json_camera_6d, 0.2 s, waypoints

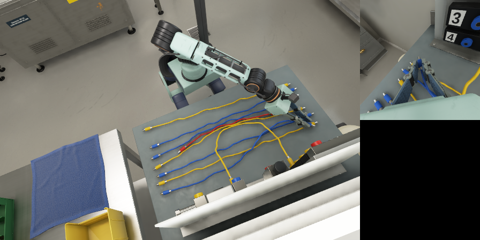R 489 5 873, 80 51 31, -41 85 -33, 13. Camera 934, -19 -43 -88
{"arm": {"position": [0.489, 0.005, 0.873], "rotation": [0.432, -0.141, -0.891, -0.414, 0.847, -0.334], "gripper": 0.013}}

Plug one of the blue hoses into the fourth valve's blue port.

{"arm": {"position": [0.470, 0.013, 0.874], "rotation": [0.333, 0.020, -0.943, -0.660, 0.719, -0.217], "gripper": 0.000}}
